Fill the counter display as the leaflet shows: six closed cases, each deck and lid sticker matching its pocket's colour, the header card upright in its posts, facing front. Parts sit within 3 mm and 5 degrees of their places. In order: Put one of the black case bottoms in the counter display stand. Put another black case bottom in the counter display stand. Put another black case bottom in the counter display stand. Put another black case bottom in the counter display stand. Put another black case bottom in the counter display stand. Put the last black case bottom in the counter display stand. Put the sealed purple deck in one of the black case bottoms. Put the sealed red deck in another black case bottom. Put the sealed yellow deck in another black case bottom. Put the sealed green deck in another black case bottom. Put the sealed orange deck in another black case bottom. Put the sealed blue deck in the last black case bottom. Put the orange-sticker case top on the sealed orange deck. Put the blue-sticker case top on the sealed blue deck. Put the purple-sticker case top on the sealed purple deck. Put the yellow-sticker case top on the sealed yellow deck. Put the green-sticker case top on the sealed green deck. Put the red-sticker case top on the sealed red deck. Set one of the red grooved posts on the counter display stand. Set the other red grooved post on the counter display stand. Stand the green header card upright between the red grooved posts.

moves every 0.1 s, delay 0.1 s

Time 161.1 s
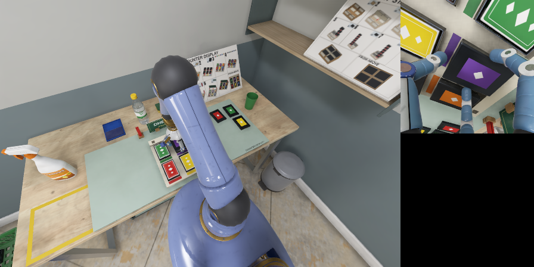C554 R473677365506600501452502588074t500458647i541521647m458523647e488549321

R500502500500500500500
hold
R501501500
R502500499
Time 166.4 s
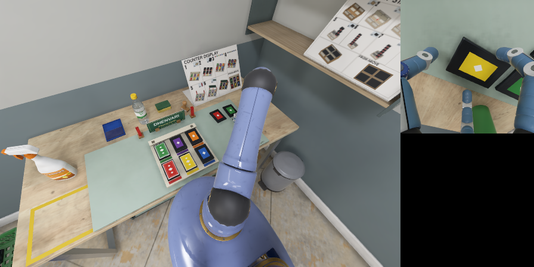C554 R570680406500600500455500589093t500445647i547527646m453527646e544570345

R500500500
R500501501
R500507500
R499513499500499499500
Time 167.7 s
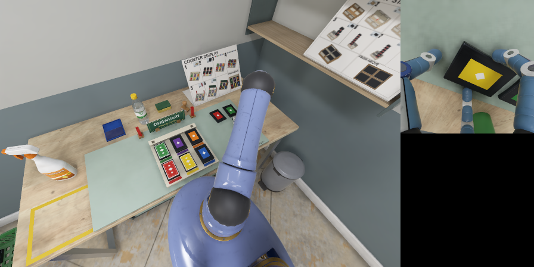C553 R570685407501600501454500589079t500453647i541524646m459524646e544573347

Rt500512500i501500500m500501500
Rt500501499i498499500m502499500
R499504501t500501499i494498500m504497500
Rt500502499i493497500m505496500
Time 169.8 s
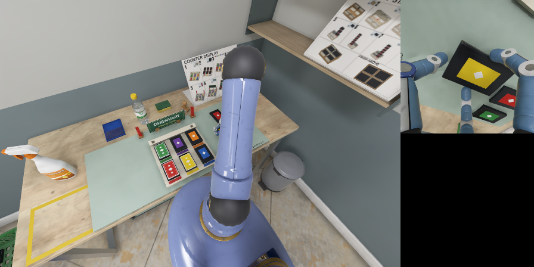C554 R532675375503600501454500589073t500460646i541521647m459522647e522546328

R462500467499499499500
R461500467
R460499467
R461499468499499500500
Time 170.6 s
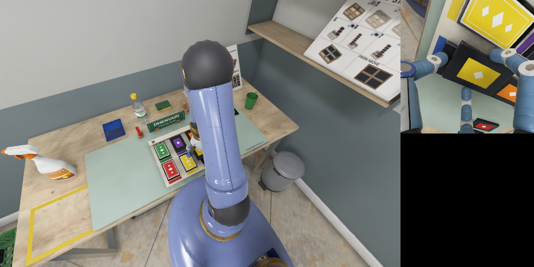C553 R496675346505600501452501588073t500460646i541521647m459522647e501538313

R472500476
R482502484
R490505491499499500500
R496504497
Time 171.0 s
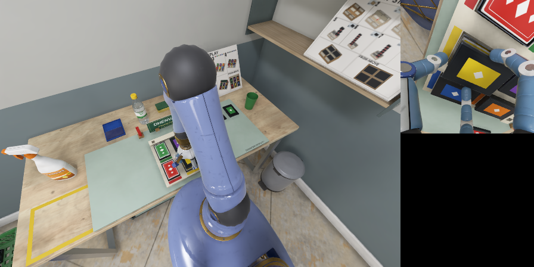C553 R487676339506600500452502588073t500460646i541521647m459522647e495538309

R499501499500500500500
R500500500
hold
hold
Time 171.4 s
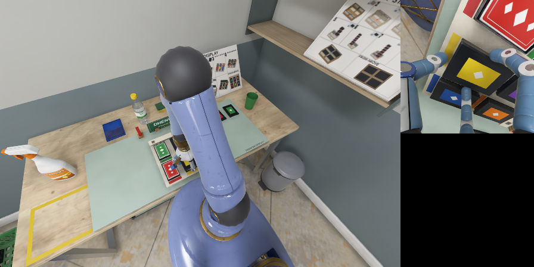C554 R487677338506600500452502588073t500460646i541521647m459522647e494539309

hold
hold
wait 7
R500501500
R500502500501500501500
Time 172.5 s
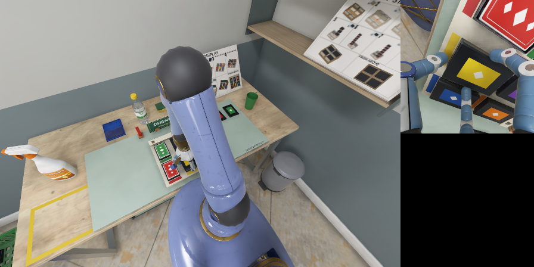C553 R487677338505600501452502588073t500460646i541521647m459522647e494539310

R500502500
R500502500
R500502500
R500502500
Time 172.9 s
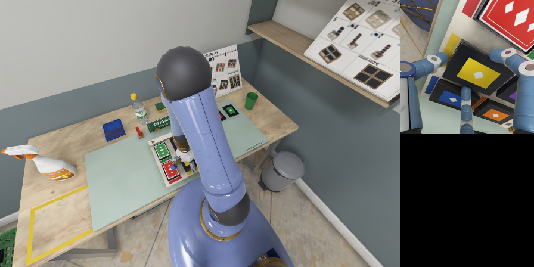C554 R487678338505600501452501588073t500460646i541521647m459522647e494539311

R501501500
R502500500
R502500499
R502501499
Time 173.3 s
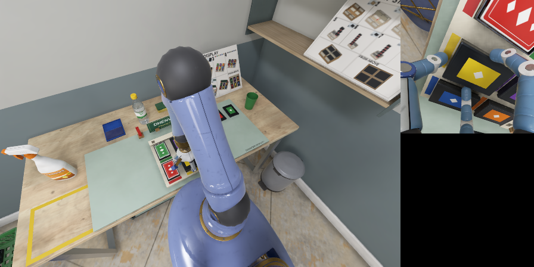C554 R488679338505600501452501588073t500460646i541521647m459522647e494539311

R502501500500500501500
R501501500501500502500
R500502500501500503500
R500503500500500504500
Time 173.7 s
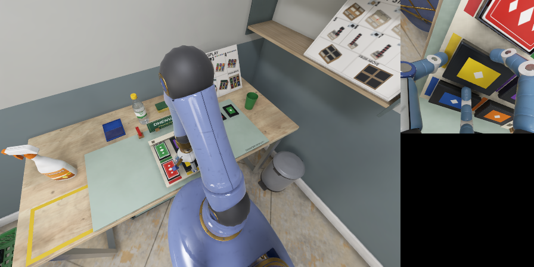C553 R488680338501600502452499588073t500460646i541521647m459522647e496540313

R500503500
R500502500
Rt500497500i497501499m503501499
R500500500t500492501i502503500m498503500
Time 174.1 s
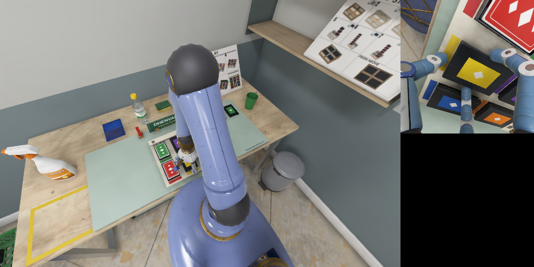C554 R488680338500600502452498588074t500458646i541522647m459522647e498540314

Rt500488501i505505500m496505500
Rt500490500m495504500
hold
Rm498501500
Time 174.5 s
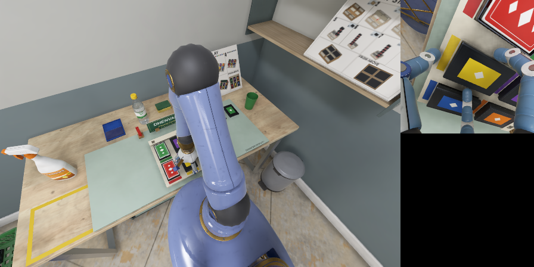C554 R488680338500600502452498588090t500447647i545526647m454526647e498540314

hold
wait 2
R500493500t500499500i501501500m499501500
R501486502
R506489508
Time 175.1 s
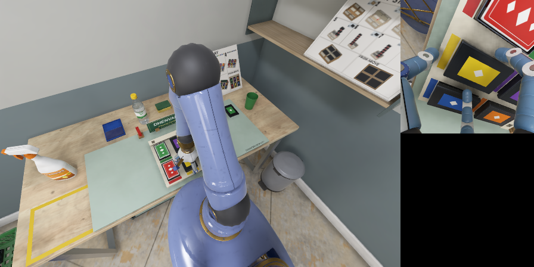C554 R488677339500600502452498588091t500446647i546527647m453527647e499538312

R512496517
R519500529i501500500
R525500536500501500500
R528500540
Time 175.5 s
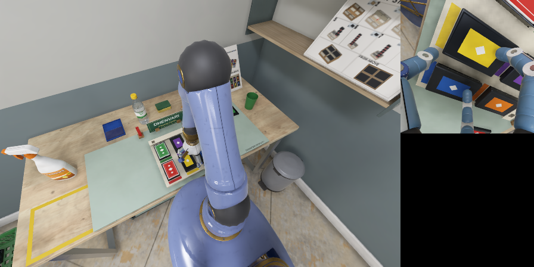C553 R496676350500600501452499588092t500446647i547527647m453527647e505539317

R528500542500501500500
R529500542
R530500542501501500500
R530500542501502500500
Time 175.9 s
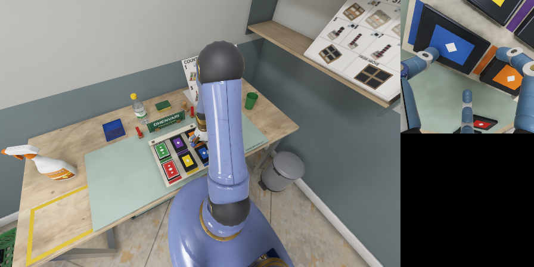C554 R511676371499600501454499589092t500446647i547527647m453527647e513544326

R529500542
R529500543e510516519
R529500543501501500500e510517519
R529500543501502500500e513519520
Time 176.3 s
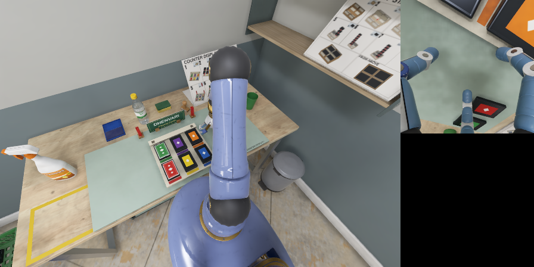C553 R523676387500600501455499589092t500446647i547527647m453527647e519551335

R529501542e514521519
R530501542501501499500e515523520
R530500543e515526520
R530500543501501500500
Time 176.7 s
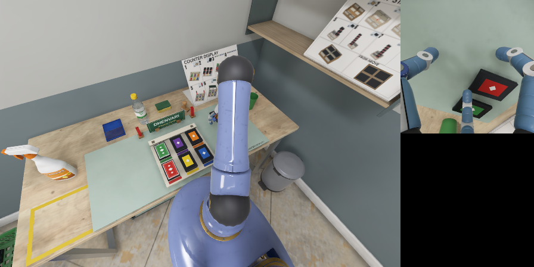C554 R537676408500600500457500590092t500446647i547527647m453527647e526562344

R529501542501502500500
R529500543
R528500542501501500500
R525502536
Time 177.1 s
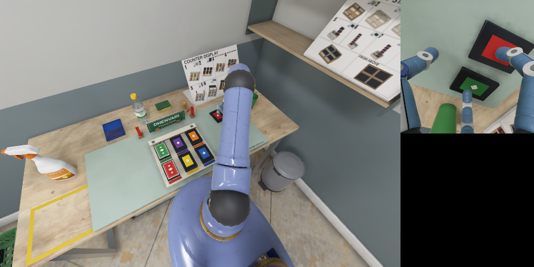C554 R550676426500600500459500591092t500446647i547527647m453527647e533579352

R519504527
R511507516
R505511508501501500500
R502508504
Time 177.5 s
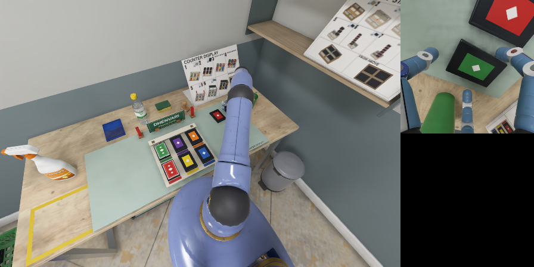C554 R554679432500600500459500591092t500446647i547527647m453527647e537594356

hold
hold
hold
R501506499501498500500
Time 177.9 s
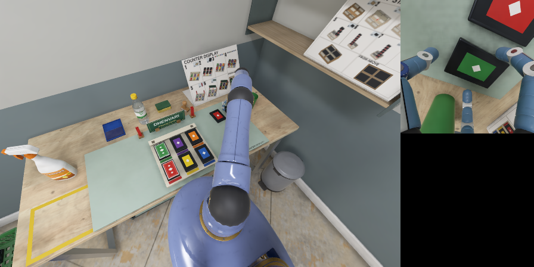C554 R554680433500600501459500591092t500446647i547527647m453527647e537594356

R502512497501496500500
R502513498
R501512499
R500507500
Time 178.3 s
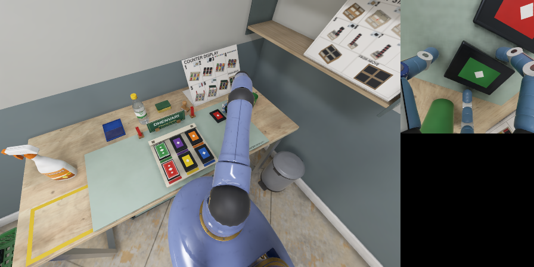C553 R555685432500600502456499590092t500446646i547527647m453527646e537596357

hold
Rt500506500i495498500m505497500
Rt500511500i491495500m510494500
Rt500512500i490494500
Rt500512500i490494500m510494500
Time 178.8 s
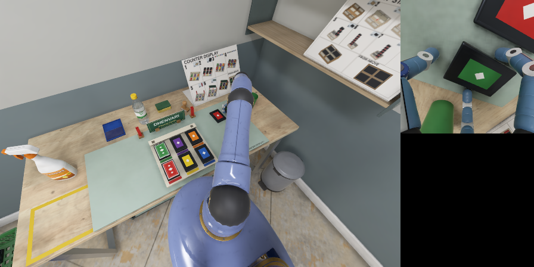C553 R555685432501600501456499590083t500450647i542524647m457525647e537596357

Rt500512500i500501500m500501500
R500503500500500500500t500512500m500501500
Rt500506500i498500500m501500500
Rt500501499i494497499m505497499
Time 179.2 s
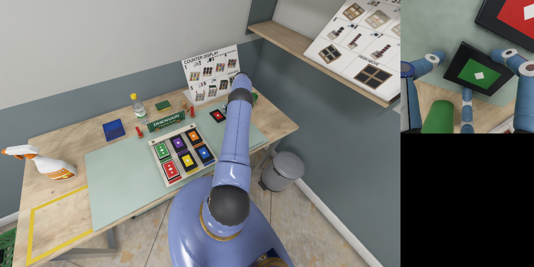C553 R556685432501600501456500590077t500458647i542524647m458525647e537596357

hold
Rt500502499
Rm505498500
hold
hold
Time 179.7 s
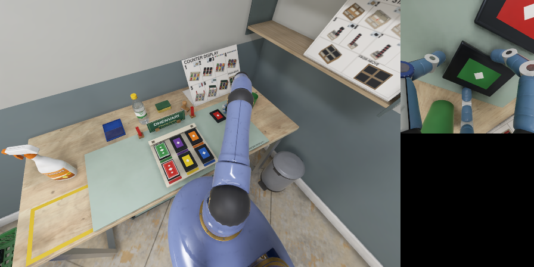C553 R555685432501600501456499590076t500456646i541522646m459523646e537596357

R499501500
R499497500
R498488499
R496478497
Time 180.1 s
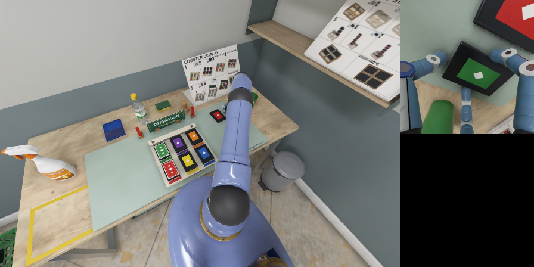C554 R555682432501600501456499590073t500459646i541522646m459522646e537594356

R490476493
R483480487
R474488480
R466495474499499499500
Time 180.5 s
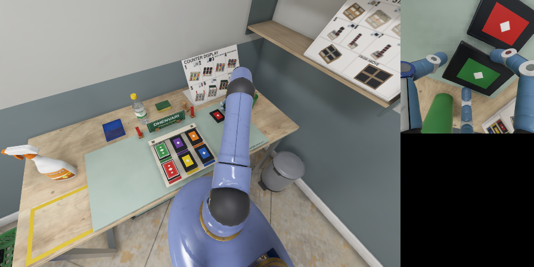C554 R546675425501600502456499590073t500459646i541522646m459522646e532579353

R461499470
R459499469
R459499469
R458499468499499499500
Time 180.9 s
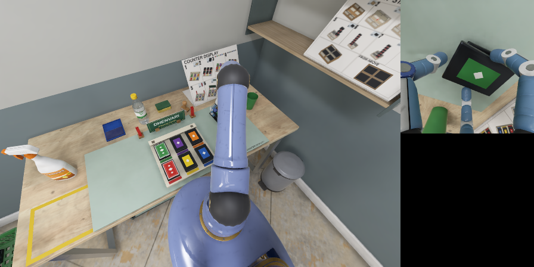C554 R528675412502600502455499589073t500459646i541522646m459522646e522565346

R459499469
R459500468
R459500468
R459500469498499499500
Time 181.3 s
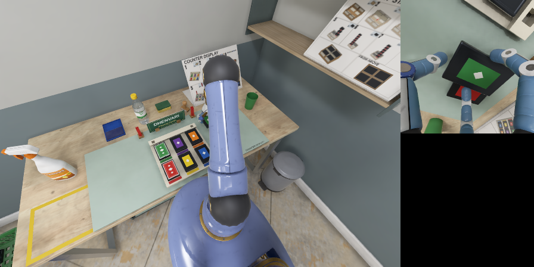C554 R512675399502600502455499589073t500459646i541522646m459522646e512556339

R459500469
R459500469
R459499469
R459499469499499499500
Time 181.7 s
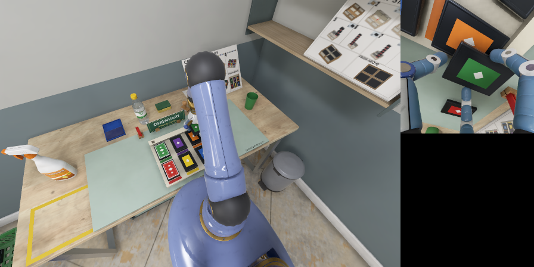C554 R493675386503600501454501589073t500459646i541522646m459522646e502552332

R459500469
R459500469
R460500469
R460500469500499499500
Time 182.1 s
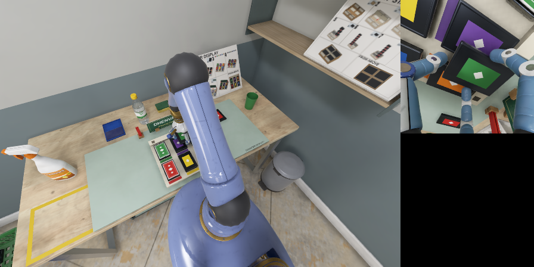C554 R475675372504600501453501588073t500459646i541522646m459522646e491549324

R460499470
R460499470
R465500472
R471501477499499500500
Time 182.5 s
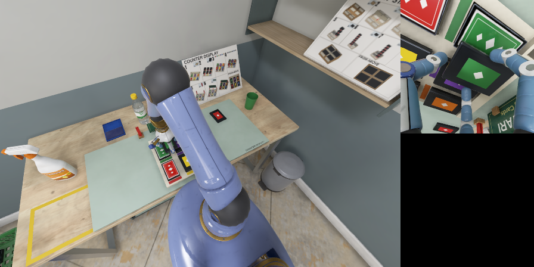C553 R456675358505600501452501588073t500459646i541522646m459522646e482548316

R480503485
R489505493
R496503497500500500500
R499501499
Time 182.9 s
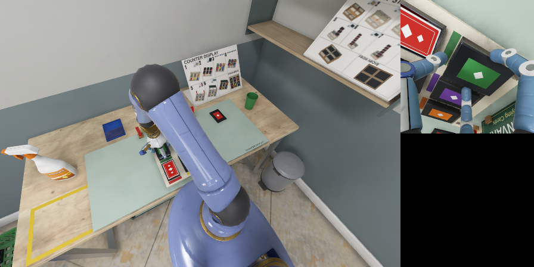C554 R451677354506600501452502588073t500459646i541522646m459522646e479549315

hold
hold
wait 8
R500501500501500500500
R500503500
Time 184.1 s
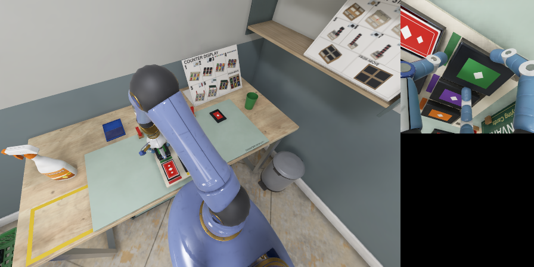C554 R451677354505600502452501588073t500459646i541522646m459522646e478550315

R500503500501500500500
R500502500
R500502500
R501502500
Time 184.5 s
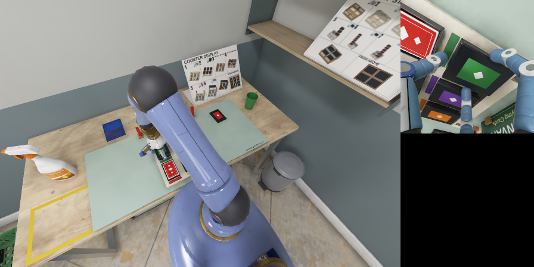C553 R451678355505600502452501588073t500459646i541522646m459522646e478550315

hold
R502500499
R503500499
R503501499
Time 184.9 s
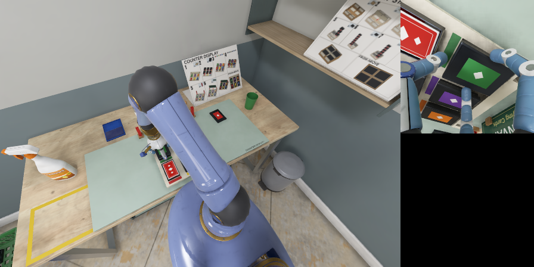C554 R452679354505600502452501588073t500459646i541522646m459522646e478550315

R502501500500500502500
R501501500500500503500
R500502500501500503500
R500503500501500503500
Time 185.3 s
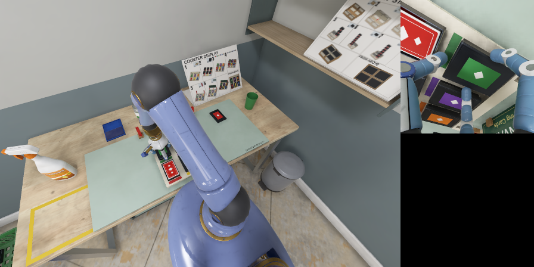C554 R452679354502600503452498588073t500459646i541522646m459522646e479550316

R500502500
R500502500
Rt500499500i496499500m504500500
Rt500496500i498501500m502501500
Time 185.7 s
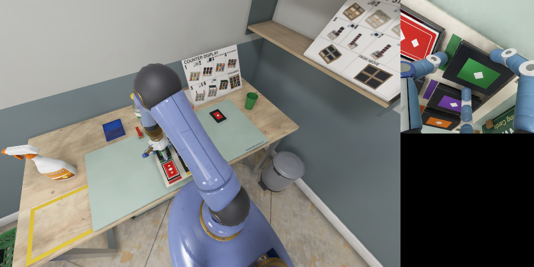C554 R452681354500600503452497588074t500459646i541522647m459522647e480550317

Rt500494500i500502500m501501500
Rm501501500
Rm501501500
Rt500498500i500502500m500502500
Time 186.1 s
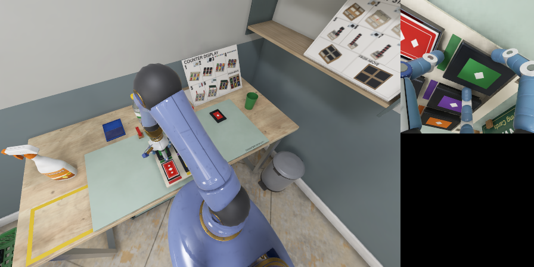C554 R452680354500600503452497588079t500454646i542523646m458523647e480550317

R499499501t500498501
R498498503t500496501i501502500m499503500
R498496504t500495500i502503500m498503500
R499494503t500497500i502502500
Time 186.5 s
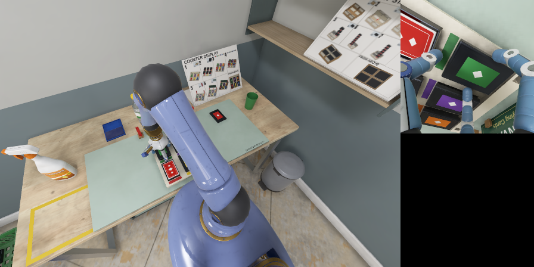C554 R452679355500600503452497588085t500449647i543526647m457526647e480550317

R499493501t500497500i503501500m496501500
R500493501m497500500
Rm498500500
R500498500
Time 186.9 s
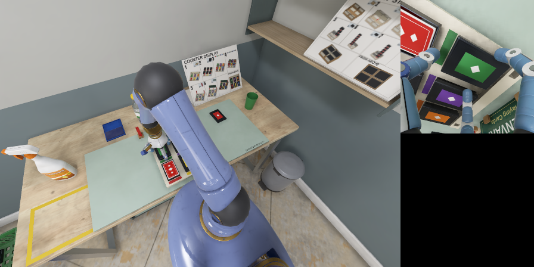C554 R452677356500600503452497588089t500447647i545526647m454526647e481549316

hold
hold
R509500507t500498500i502501500m498501500
R519500515
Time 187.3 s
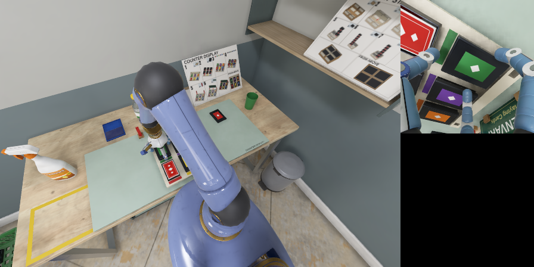C553 R453677357500600503452497588090t500447647i546526647m454527647e482549316

R529500523499499501500
R536500529
R539500532500499500500
R539499532500498500500
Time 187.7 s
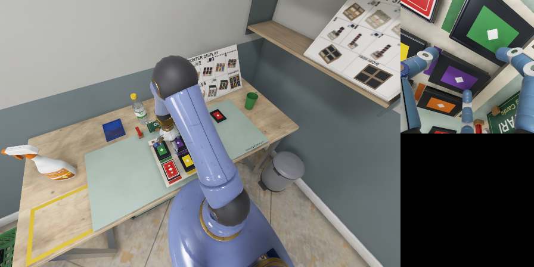C554 R470677371500600502450498587093t500446647i547527647m453527647e491549324

R540499532
R540500532500499500500
R539500531
R540500532500499500500
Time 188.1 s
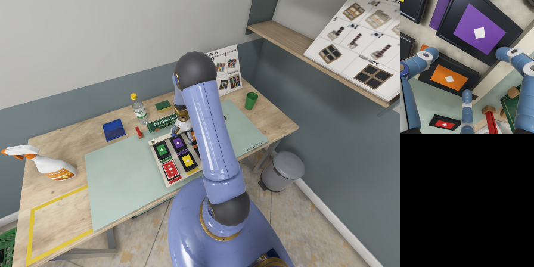C553 R488677385500600501449499586093t500446647i547527647m453527647e501552332

R541500533500498500500
R539500532
R540500532501499500500
R540500533501499500500
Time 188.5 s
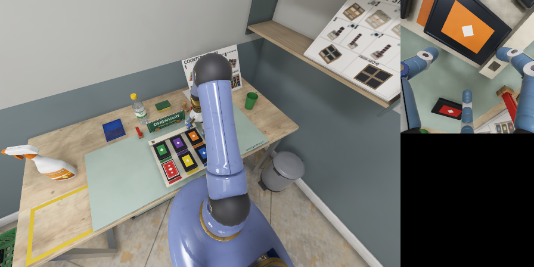C554 R504677397500600501447499585093t500446647i547527647m453527647e511557339

R540500533500499500500
R539500532500499499500
R539500532501499499500
R539500531501499500500
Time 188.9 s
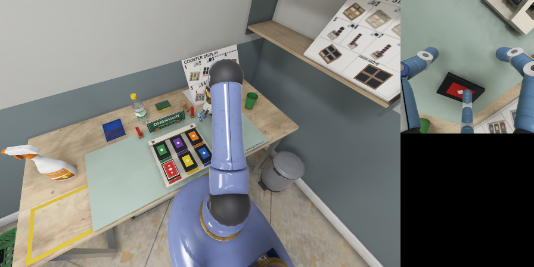C554 R524677413500600500445500584093t500446647i547527647m453527647e521565346

R533501526
R525502520500499500500
R515507512
R508510506
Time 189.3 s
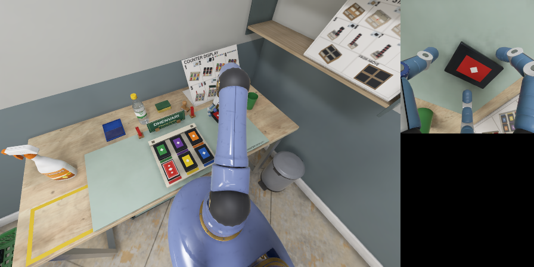C554 R533679421500600500444500583093t500446647i547527647m453527647e527574351

R503507503
hold
R500500499501500500500
R500500499
